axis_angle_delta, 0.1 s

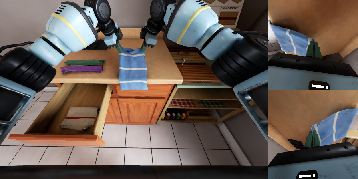R 729 -49 1023, 37 27 -89, -92 -2 -39, 2. L 728 81 1020, 37 -26 -89, 92 -4 39, 2. Base. Head 0 49. Camera 209 0 1259, 66 0 -75, 0 -100 0

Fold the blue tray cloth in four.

right position: 1.5 0.0 0.1; rotation: 0.00 -1.00 -0.07 1.2; gripper: 0.0
left position: 1.5 -0.1 0.1; rotation: -0.45 -0.89 0.00 1.1; gripper: 0.0
base: 0.0 0.0 0.0
head: 0.1 0.0
